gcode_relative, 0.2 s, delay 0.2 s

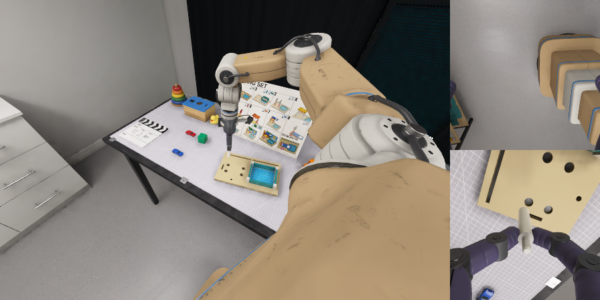R 397 -470 889, 0 -1 -100, -67 74 -1, 6, tips 0 -11 144, 0 12 145. L 405 357 1134, 0 0 -100, 0 -100 0, 126, tips 0 75 146, 0 -74 147. Base. Head -50 45. Camera 76 -61 1382, 45 -54 -71, -76 -64 0

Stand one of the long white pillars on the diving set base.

T1 G91 G1 X-0.7 Y-1.0 Z-0.3 A0.0 B0.0 C0.0 S0.0
T2 G91 G1 X-0.9 Y-1.5 Z0.6 A0.0 B-0.1 C0.0 S126.1
